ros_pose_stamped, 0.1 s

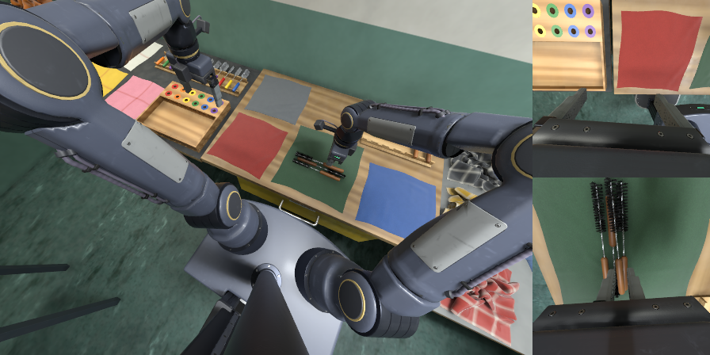R 426 -13 881, 0 0 -100, 99 12 0, 18. L 325 428 1054, 0 0 -100, 0 -100 0, 110. Base. Head 30 66. Camera 24 31 1464, 35 20 -92, 50 -87 0
right_pose: {position: {x: 0.4260, y: -0.0125, z: 0.8807}, orientation: {x: 0.665, y: 0.747, z: -0.001, w: 0.000}}
right_gripper: {position: 0.0180}
left_pose: {position: {x: 0.3254, y: 0.4279, z: 1.0540}, orientation: {x: 1.000, y: 0.000, z: -0.001, w: 0.001}}
left_gripper: {position: 0.1100}
base: {forward: 0.0000, left: 0.0000, turn_left: 0.000}
head: {pan: 0.519, tilt: 1.154}

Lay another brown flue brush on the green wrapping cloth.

right_pose: {position: {x: 0.4436, y: -0.0309, z: 0.8921}, orientation: {x: 0.706, y: 0.708, z: -0.002, w: 0.000}}
left_pose: {position: {x: 0.3254, y: 0.4276, z: 1.0541}, orientation: {x: 1.000, y: 0.000, z: -0.001, w: 0.000}}
